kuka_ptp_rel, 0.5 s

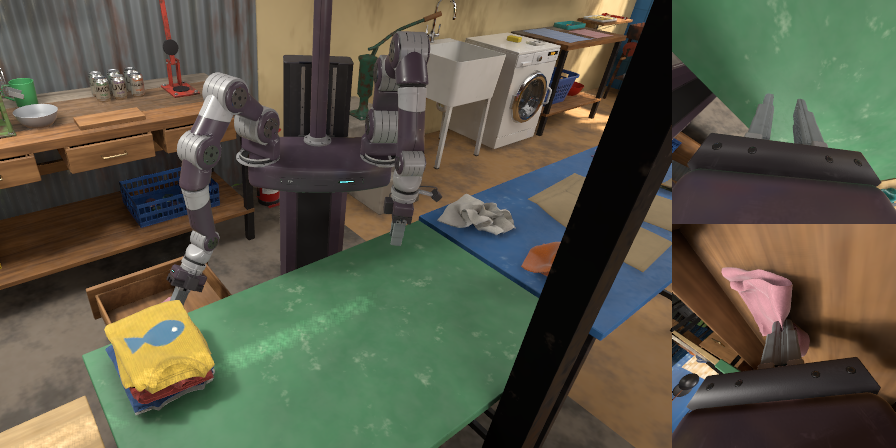R joints 42 45 83 57 1 -42 -68, 332 -435 719, 45 -41 -79, -28 78 -56, 3. L joints 1 5 38 113 4 24 -104, 349 185 973, -1 -3 -100, 99 -15 0, 30. Torso joints 758. Base. Camera 1399 -144 1709, -83 13 -55, 11 99 6

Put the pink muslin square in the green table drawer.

R: PTP_REL {A1 -0.70, A2 3.03, A3 0.90, A4 -1.71, A5 0.17, A6 -2.96, A7 0.57}
R: GRIP(1.3)
